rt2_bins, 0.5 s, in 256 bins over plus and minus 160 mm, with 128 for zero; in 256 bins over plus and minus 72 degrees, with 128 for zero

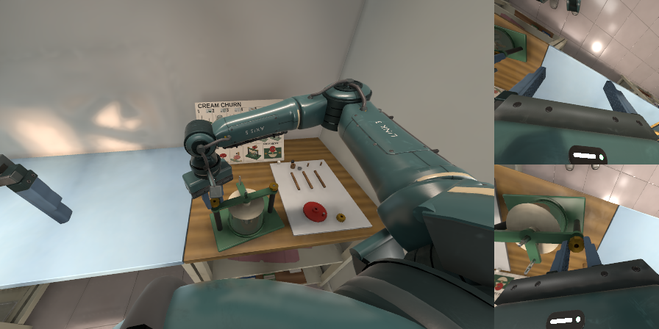R 406 -68 1021, 0 0 -100, -20 98 0, 27. L 338 214 1201, 0 0 -100, 0 100 0, 110. Base. Camera 106 -35 1410, 69 -31 -66, -42 -91 0

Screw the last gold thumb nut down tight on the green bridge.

0 129 128 125 128 128 118 255 128 128 128 128 128 128 0 128 128 128
